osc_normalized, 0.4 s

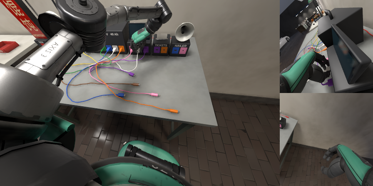R 389 -386 361, 1 1 -100, 96 -27 1, 24, tips 15 27 124, 24 66 125, 6 66 125, -10 40 66, -21 39 59. L 645 249 55, 7 10 -99, 34 -94 -8, 9, tips 12 -37 124, 25 -62 126, 5 -59 125, -10 -43 56, -22 -42 51. Base. Head 21 46. Camera 157 29 388, 49 25 -84, 35 -93 -7

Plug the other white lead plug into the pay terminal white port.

[0.000, 0.000, 0.000, 0.000, 0.000, 0.000, 0.50, 0.000, 0.000, 0.000, 0.000, 0.000, 0.000, 0.000, 0.000, 0.000, 0.000, 0.000, 0.000, 0.000, 0.000, 0.000, -0.118, -0.006, -0.006, 0.000, 0.000, 0.000, 1.00, -0.015, 0.135, 0.056, 0.004, -0.074, 0.027, 0.006, -0.086, 0.033, 0.001, 0.014, 0.038, 0.002, 0.007, 0.033, 0.008, 0.000, -0.004, 0.000, 0.000]
